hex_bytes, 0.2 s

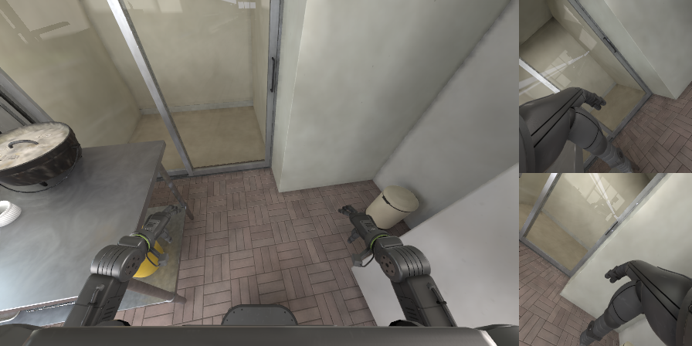R 290 552 252, -3 94 34, -8 -34 94, 81, tips 13 -11 103, 20 89 104, 5 90 105, -9 34 55, -18 32 50. L -288 553 254, 3 94 34, -8 34 -94, 81, tips 13 11 103, 20 -89 104, 5 -90 105, -9 -33 55, -18 -33 51. Base. Head 0 49. Camera 700, 0 75 66, 100 0 0

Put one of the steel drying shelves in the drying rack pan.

8008008008008008000008008008008008008008008008008008008008008008008008008008008008000008008008008008008008008008008008008008008008008008009AD800800
